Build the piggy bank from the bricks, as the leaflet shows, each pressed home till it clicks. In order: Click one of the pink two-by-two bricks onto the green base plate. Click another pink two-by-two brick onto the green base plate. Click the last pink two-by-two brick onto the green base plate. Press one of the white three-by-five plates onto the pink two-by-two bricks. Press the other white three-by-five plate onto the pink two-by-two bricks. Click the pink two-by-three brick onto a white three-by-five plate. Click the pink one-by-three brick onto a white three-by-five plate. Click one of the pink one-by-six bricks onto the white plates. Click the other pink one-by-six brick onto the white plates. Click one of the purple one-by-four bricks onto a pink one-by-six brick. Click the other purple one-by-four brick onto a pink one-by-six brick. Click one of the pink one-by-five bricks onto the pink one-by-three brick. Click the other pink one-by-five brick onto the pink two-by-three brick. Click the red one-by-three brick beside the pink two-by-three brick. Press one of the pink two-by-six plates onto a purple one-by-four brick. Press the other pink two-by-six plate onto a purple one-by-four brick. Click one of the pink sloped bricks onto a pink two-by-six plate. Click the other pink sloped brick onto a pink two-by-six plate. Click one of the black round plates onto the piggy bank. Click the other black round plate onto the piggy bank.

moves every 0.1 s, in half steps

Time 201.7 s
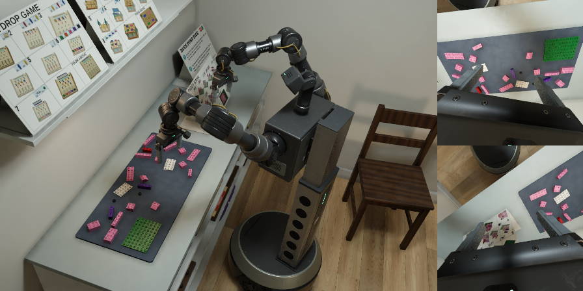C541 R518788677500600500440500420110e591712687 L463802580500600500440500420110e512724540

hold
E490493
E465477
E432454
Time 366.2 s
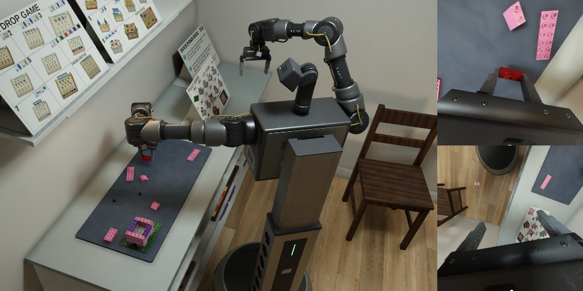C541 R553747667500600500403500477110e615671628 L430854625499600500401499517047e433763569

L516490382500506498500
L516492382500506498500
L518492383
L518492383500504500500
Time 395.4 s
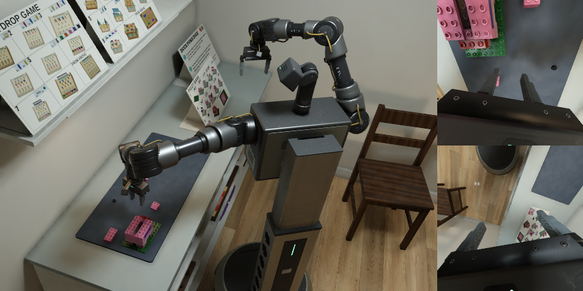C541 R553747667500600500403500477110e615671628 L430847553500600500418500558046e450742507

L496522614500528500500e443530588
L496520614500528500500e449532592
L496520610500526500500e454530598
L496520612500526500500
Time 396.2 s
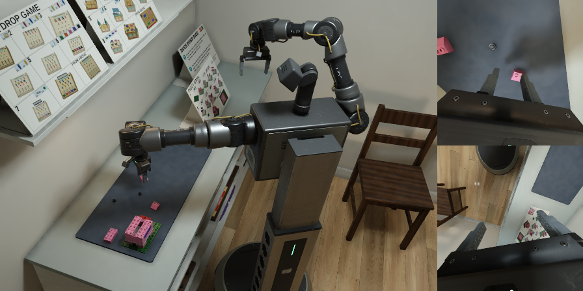C541 R553747667500600500403500477110e615671628 L428856596500600500445500583046e433754545

L499516538500508500500
L499516524500506500500
L500514510
L500510502
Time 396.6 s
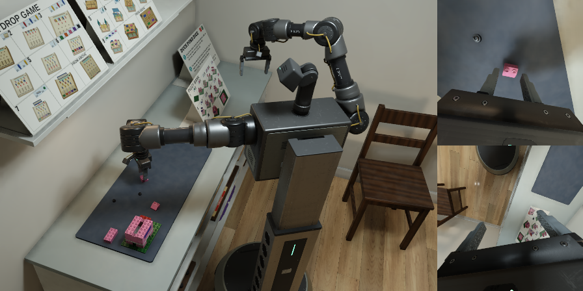C541 R553747667500600500403500477110e615671628 L428859602500600500449500586046e433756551

hold
hold
hold
hold
L500512500
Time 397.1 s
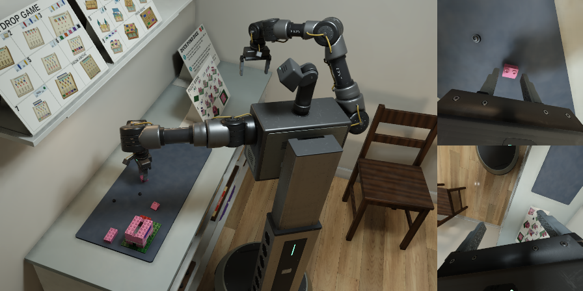C541 R553747667500600500403500477110e615671628 L428860602500600500449500586046e433756552

L502524500
L502526498
L500520500
hold
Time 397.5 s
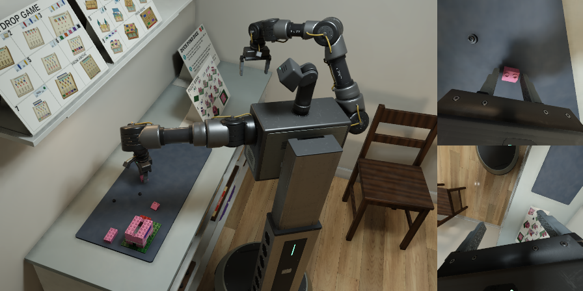C541 R553747667500600500403500477110e615671628 L428864602500600500449500586046e432758554

hold
hold
L502500500500500500460
L502500500500500500460
L500500500500500500460
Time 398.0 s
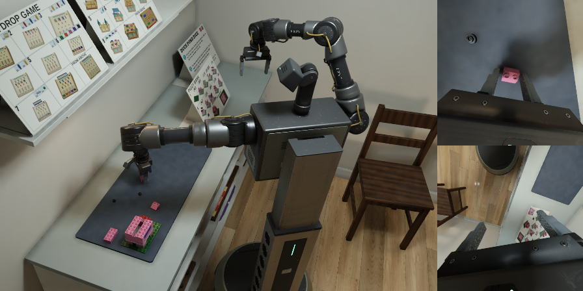C541 R553747667500600500403500477110e615671628 L428865602500600500449500586038e432758554

L500500500500500500462
hold
hold
L500492500
L500478500
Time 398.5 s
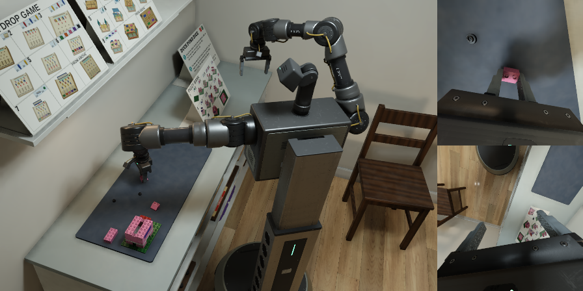C541 R553747667500600500403500477110e615671628 L428864602500600500449500586031e432758554

L500458496500498500500
L500442486500496500500
L503444472500494500500
L504464456500490500500
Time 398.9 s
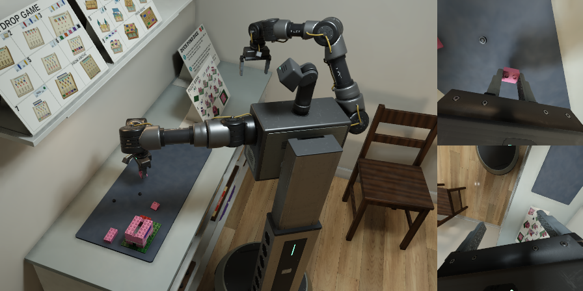C541 R553747667500600500403500477110e615671628 L428854599500600500446500584031e433754547

L504480440500484500500
L505486422500480500500
L505484406500476498500e525480413
L506482392500474498500e534480401
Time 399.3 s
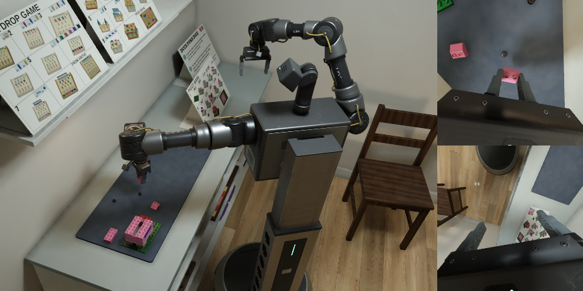C541 R553747667500600500403500477110e615672628 L429851584500600500435500576031e437750532

L508482390500472500500e541476403
L508482388500472500500e547472406
L508484388498474500500e553474406
L506482390500472500500e559478412
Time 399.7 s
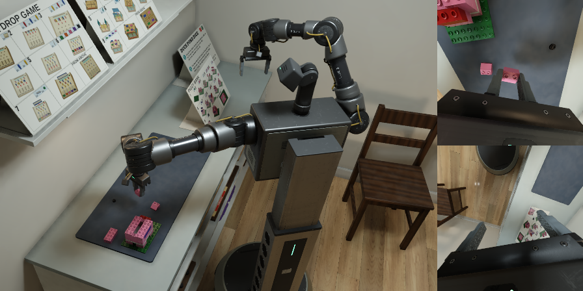C541 R553747667500600500403500477110e615671628 L430847561500600500422500562031e447745512

L506484388500472500500e563476416
L506482388500472500500e567474422
L508482394500474500500e562474436
L507484402498476500500e558480446
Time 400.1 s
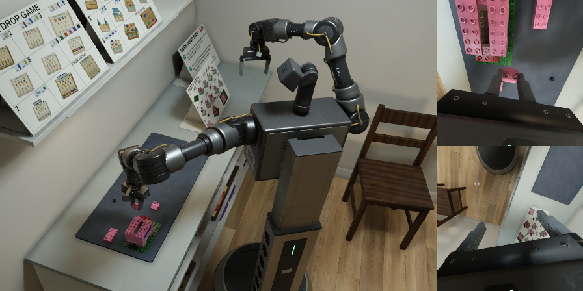C541 R553747667500600500403500477110e615671628 L432843538500600500411500545031e460740496

L505488418498480500500
L502494436500484500500
L502500454500488500500
L501506472500492500500
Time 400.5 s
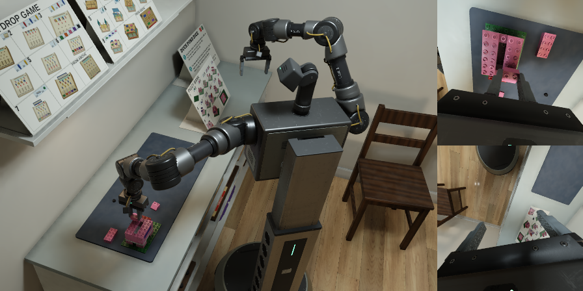C541 R553747667500600500403500477110e615671628 L433842524500600500406500534031e468737489

L502510486
L500510494
hold
L500502502
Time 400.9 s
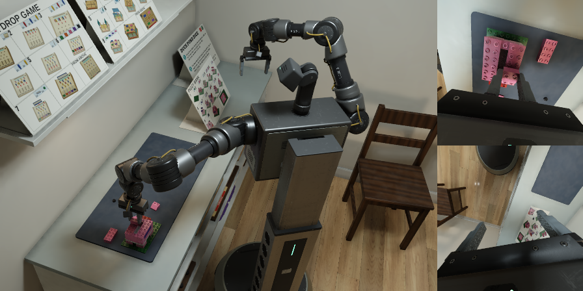C541 R553747667500600500403500477110e615671628 L433844521500600500405500532031e469738488

hold
hold
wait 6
L500502500
L498504502500498500500
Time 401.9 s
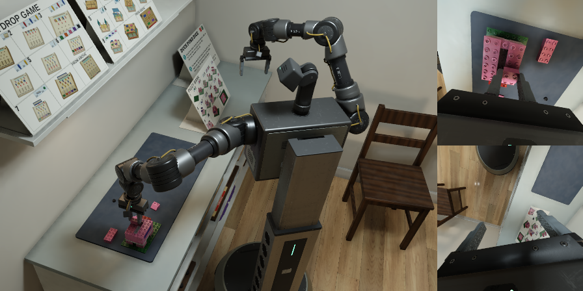C541 R553747667500600500403500477110e615671628 L433844522500600500405500532031e469738488

L498504502
L498504500
L500504500
L500504500
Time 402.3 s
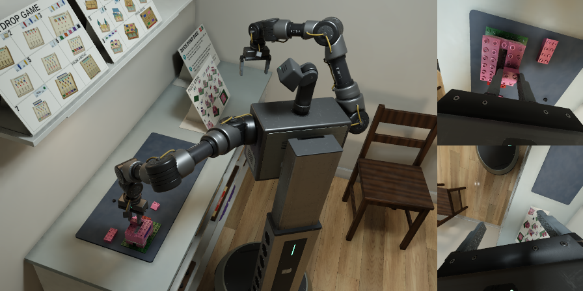C541 R553747667500600500403500477110e615671628 L432845522500600500405500531031e468739488

L500508500
L500514500
L500518500
L500520500
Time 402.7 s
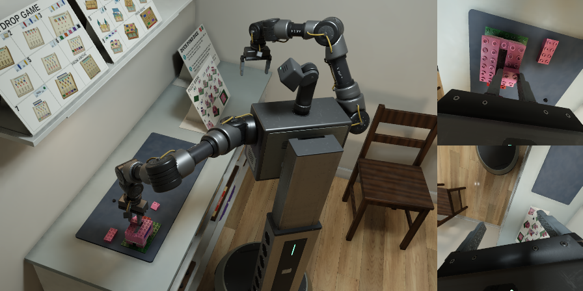C541 R554747667500600500403500477110e615671628 L432846522500600500405500531031e468739489

L500518500
hold
hold
L500522500
L500524500
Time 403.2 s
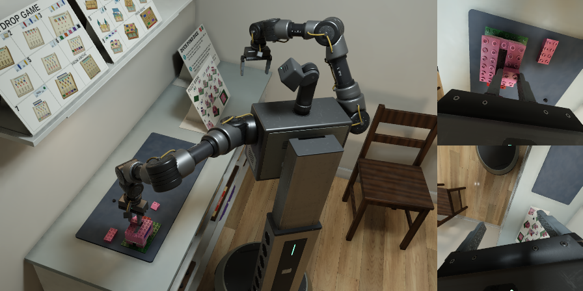C541 R554747667500600500403500477110e615671628 L432846522499600500405499531031e468739489

L500526500
hold
hold
hold
L500512500
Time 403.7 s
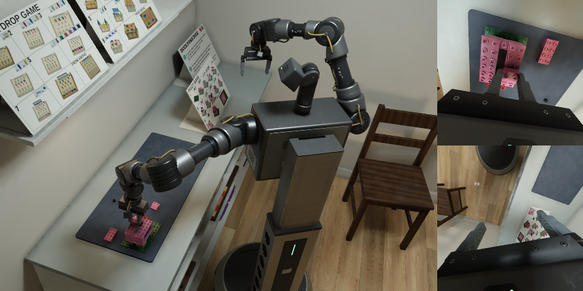C541 R554747667500600500403500477110e615671628 L432846522499600500405499531031e468740489

L500504500500500498510
L500502500500500498509
hold
hold
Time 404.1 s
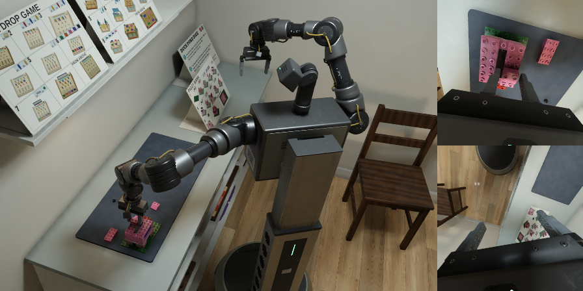C541 R553747667500600500403500477110e615671628 L432846522500600500405500532041e468739489

L502496500
L502486500e508498492
L502476500e510490492
L504468506500502500500
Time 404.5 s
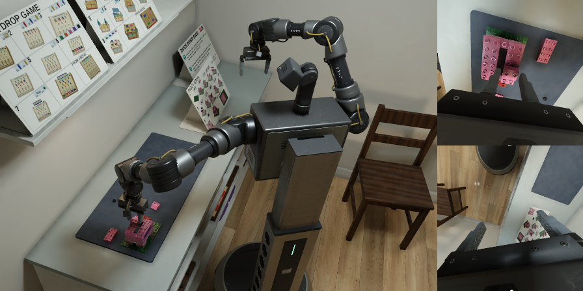C541 R553747667500600500403500477110e615671628 L432843522500600500405500532040e469739488

L507468516
L513484530500504500500
L518508545500506500504
L524528561500508500500
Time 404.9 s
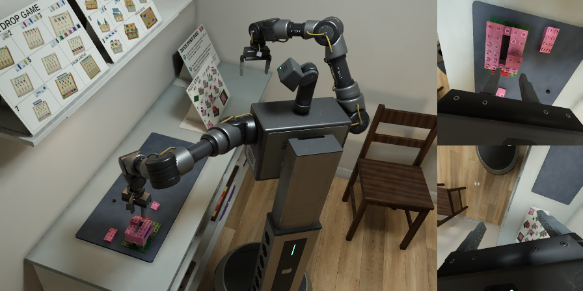C541 R553747667500600500403500477110e615671628 L435841529500600500406500535044e467736489

L529538573500510500505
L535542585500514500500e451538540
L539544589500514498500
L537540583500512498500
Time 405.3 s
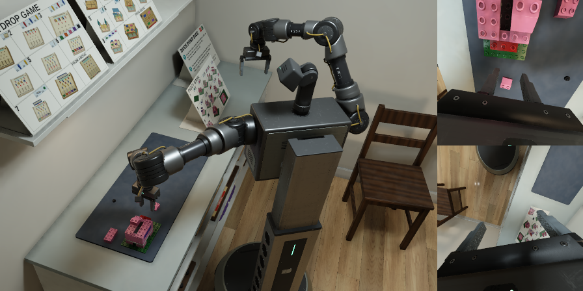C541 R553747667500600500403500477110e615671628 L443850547500600500410500543045e457744498

L531536573500510500500
L526532559502508500500
L520528545502506500500
L513522528500504500500
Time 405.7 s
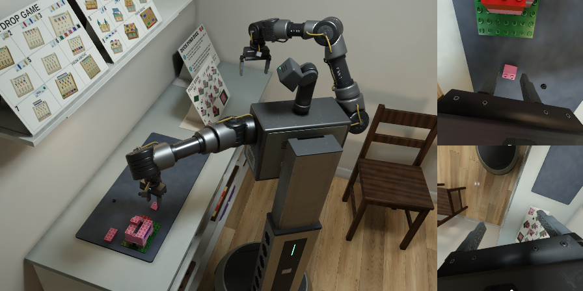C541 R553747667500600500403500477110e615671628 L447857558500600500412500548045e448748509

L507520516500504500500
L504514508e494512508
L502510502
hold
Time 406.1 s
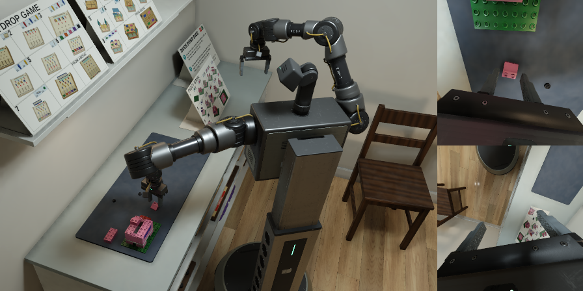C541 R553747667500600500403500477110e615671628 L448860560500600500413500549045e446751512

hold
hold
L500512500
L500524500
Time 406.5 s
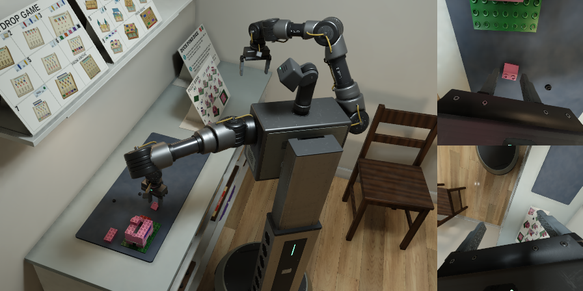C541 R553747667500600500403500477110e615671628 L448861560500600500413500549045e446751513

L500526500
L500520500
hold
L502502500
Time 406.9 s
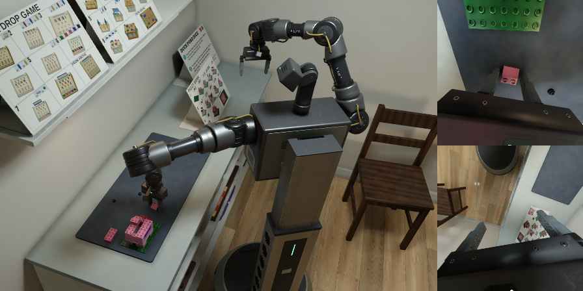C541 R553747667500600500403500477110e615671628 L448865560500600500413500549045e444752515

hold
L502500500500500500460
L500500500500500500460
L500500500500500500460
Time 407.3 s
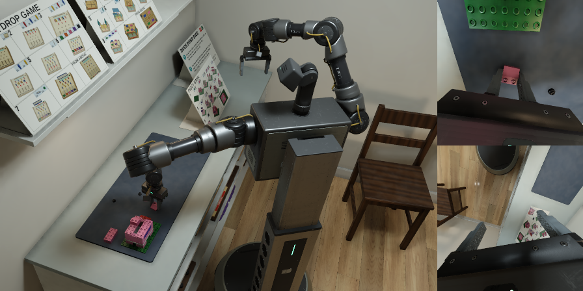C541 R553747667500600500403500477110e615671628 L448865560500600500413500549031e444752515

hold
L500492500
L502480500
L502466498500502500500
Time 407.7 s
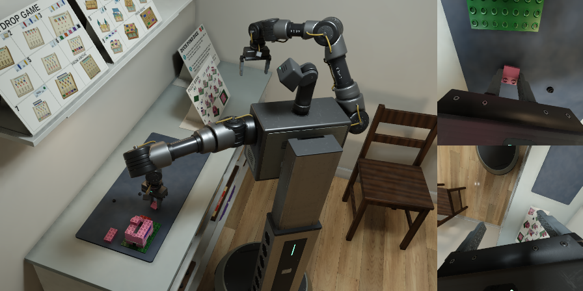C541 R553747667500600500403500477110e615671628 L448862560500600500413500549031e445751514

L500456496500506500500
L500462494500510500500
L500478492500516500500e511496482
L498490490500524500500e511498484
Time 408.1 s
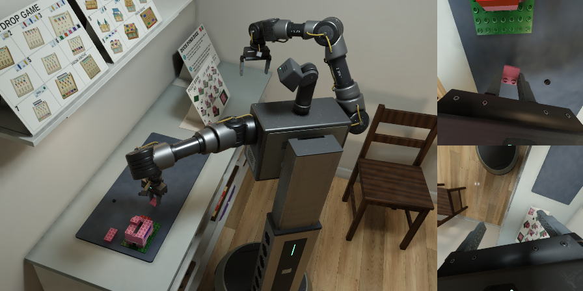C541 R553747667500600500403500477110e615671628 L448856558500600500418500557031e448749510

L496492486500530500500e511496484
L499490482500534500500e511494484
L499490482500538500500e513492482
L499490480500540500500e515490481
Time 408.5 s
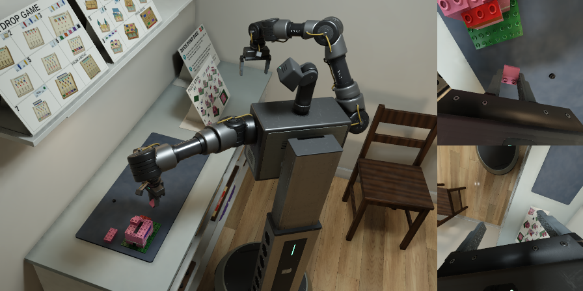C541 R553747667500600500403500477110e615671628 L448854555500600500435500576031e450747506

L499490480500540500500e513488484
L499490480500540500500e515490483
L499490482500540500500e515494483
L499490480500540500500e515490483
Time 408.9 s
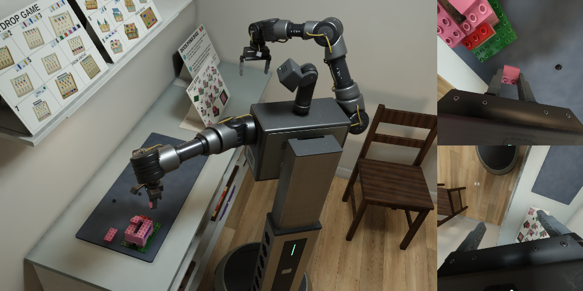C541 R553747667500600500403500477110e615672628 L447852551500600500460500592031e453746503

L499490480500540500500e512488486
L499490480500540500500e512486486
L497490480500540502500e515488485
L497488480500540502500e517488483
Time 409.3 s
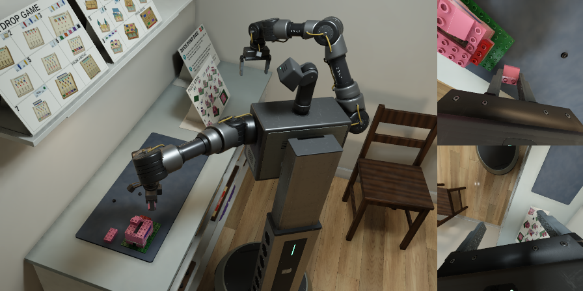C541 R553747667500600500403500477110e615671628 L447850546500600500489500599031e456743499

L499490480500540500500e514490487
L499490480500540500500e514488487
L499490480500540500500e517490485
L499490482500540500500
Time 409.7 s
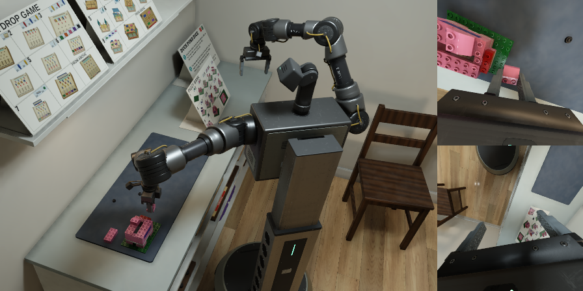C541 R553747667500600500403500477110e615671628 L446848542500600500518500598031e459740496

L499490482500540500500
L499490480500540500500
L499490480500540500500
L499490480500540500500
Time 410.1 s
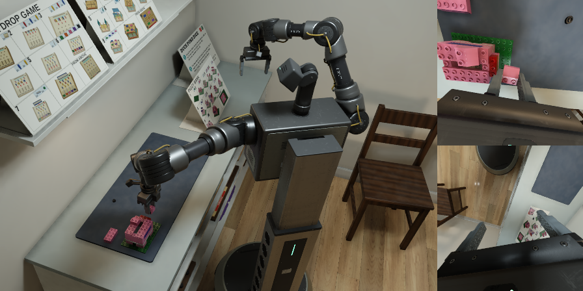C541 R553747667500600500403500477110e615672628 L446846538500600500546500589031e462738494

L497488480500540500500e516492487
L497490480500538500500
L499490482500540500500
L499490480500540500500
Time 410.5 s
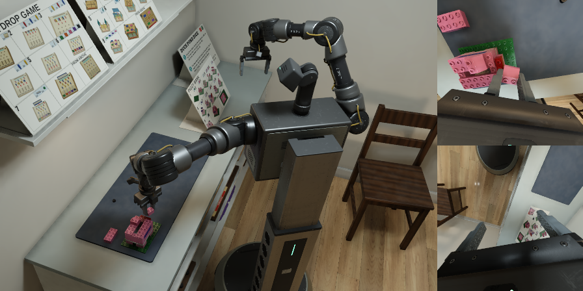C541 R553747667500600500403500477110e615671628 L445843534500600500569500572031e465735492

L499490480500540500500
L499490480500540500500
L499490480500540500500e514490491
L499488480500540500500e516492489
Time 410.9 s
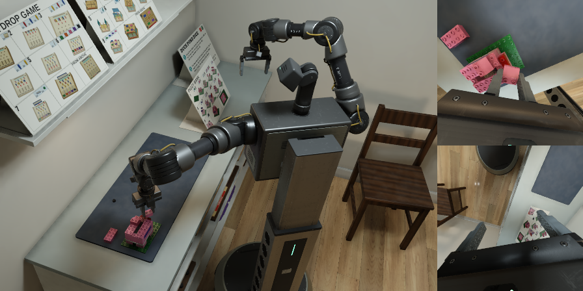C541 R553747667500600500403500477110e615671628 L445841530500600500587500549031e468732490

L499490482500540500500
L499490480500540500500
L499490480500540500500
L499488480500540500500
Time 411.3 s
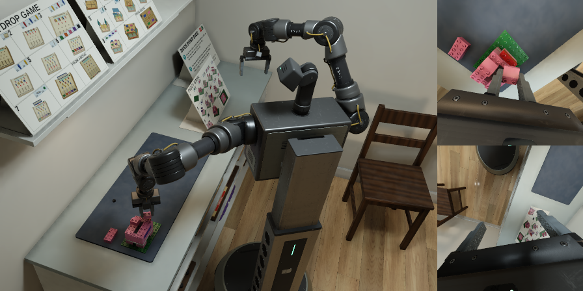C541 R553747667500600500403500477110e615671628 L445839526500600500598500522031e471730488

L499490482500540500500
L497490480500540500500
L497490480500540500500e514490492
L499490482500538500500e514492492
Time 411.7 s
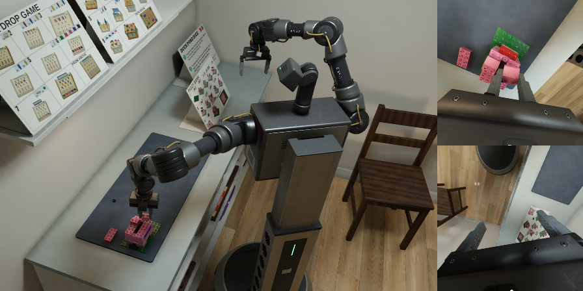C541 R553747667500600500403500477110e615671628 L444837522500600500600500493031e474727487

L499490484500536500500
L499494484500532500500
L500500486500524500500
L500514490500518500500
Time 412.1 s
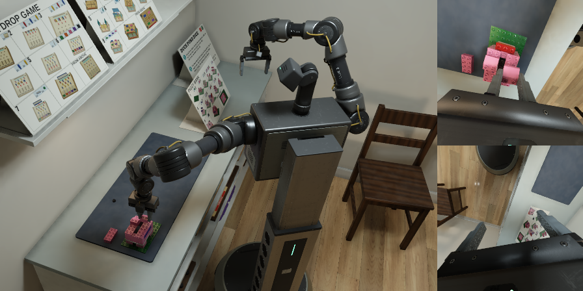C541 R553747667500600500403500477110e615671628 L444837519500600500596500472031e476725486

L500530496500512500500
L498536498
L500530500
L500518500
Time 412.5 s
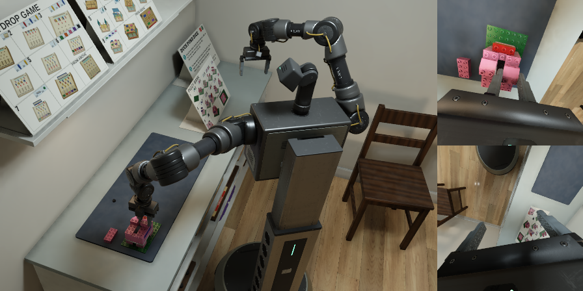C541 R553747667500600500403500477110e615671628 L444843518500600500595500468031e474729487

L502508500
L500502500
hold
L500500500
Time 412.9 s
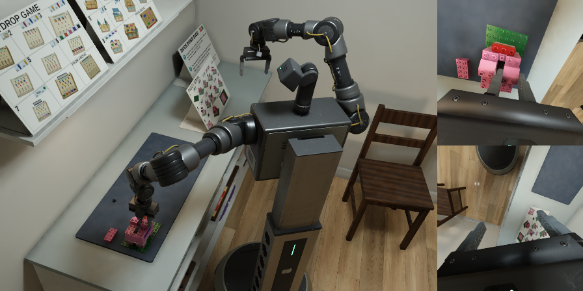C541 R553747667500600500403500477110e615671628 L444844518500600500595500469031e473730487

hold
hold
L502502500
hold
L502504500
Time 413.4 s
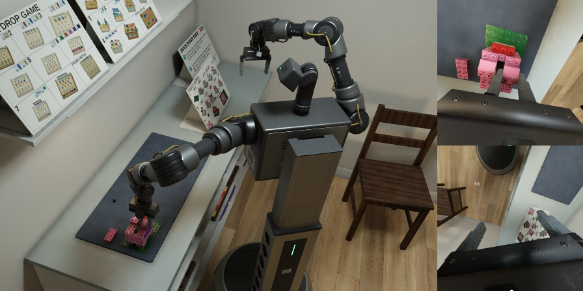C541 R553747667500600500403500477110e615671628 L444844518500600500595500469031e473730487

hold
L500504500
L500504500
L500508500
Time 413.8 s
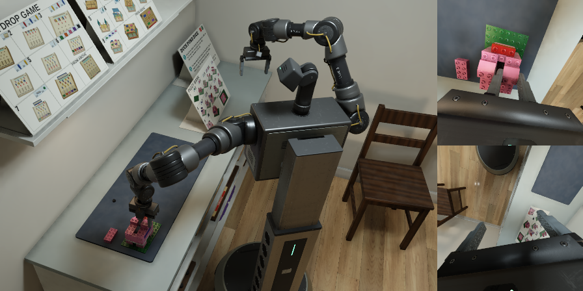C541 R553747667500600500403500477110e615671628 L444845518500600500595500469031e473731487

L500514500e498516498
L500518500
L500520500
hold
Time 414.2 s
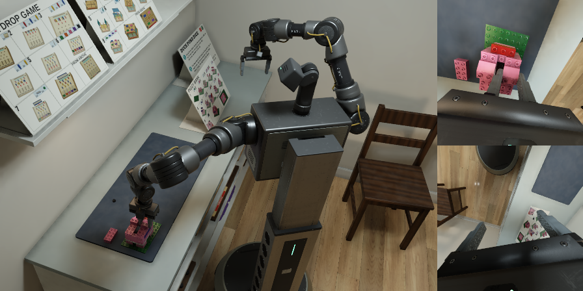C541 R554747667500600500403500477110e615671628 L444846518500600500595500468031e473732486

hold
hold
L500510500
L500504500500500500510
